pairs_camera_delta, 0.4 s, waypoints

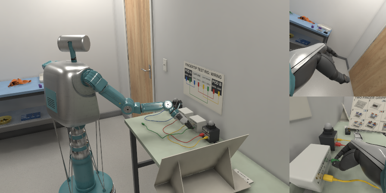R 325 213 1700, 67 63 39, 22 33 -92, 0, tips 15 37 124, 16 58 125, 7 46 63. L -597 -57 2343, 69 16 71, 67 23 -70, 57, tips 15 2 124, 15 -96 125, 6 -44 74. Base. Camera 849, -4 -94 -35

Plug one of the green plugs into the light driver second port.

R: position x=+13 y=-3 z=+8 rotation rx=+2.0 ry=+1.7 rz=+1.5 grip=-1 thumb thumb_x=+5 thumb_y=+28 thumb_z=-13 index index_x=+6 index_y=-28 index_z=-14 middle middle_x=+0 middle_y=+0 middle_z=+0 | L: position x=+0 y=+0 z=+0 grip=-1 thumb thumb_x=+0 thumb_y=+0 thumb_z=+0 index index_x=+0 index_y=+0 index_z=+0 middle middle_x=+0 middle_y=+0 middle_z=-1 | base forward=+0 left=+0 turn_left=+0.0
